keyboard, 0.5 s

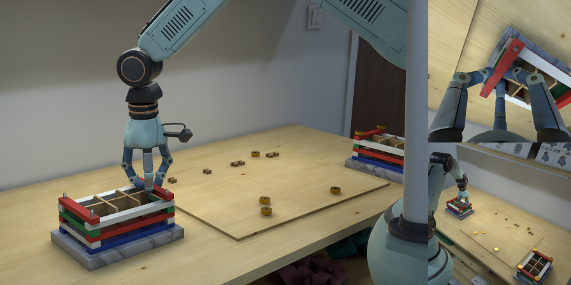R -131 411 1079, 4 100 3, -76 5 -65, 20, tips 0 -20 147, 13 10 145, -13 10 145. Base. Camera 514, 0 28 96, 100 -1 0

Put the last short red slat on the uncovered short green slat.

> f5 z6 thumb 0 -10 2 index 5 5 1 middle -5 5 1
